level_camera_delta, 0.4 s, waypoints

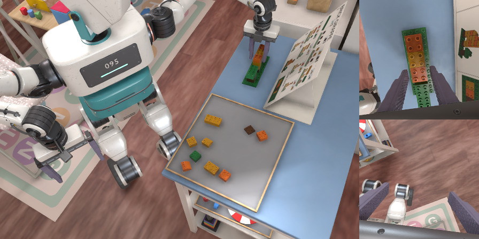R -405 839 415, 0 100 0, -86 0 -50, 128. L 225 985 965, 0 100 0, 89 0 -45, 46. Camera 1829, -9 82 56, 99 11 0

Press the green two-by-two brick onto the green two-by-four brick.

L495480490500500501500
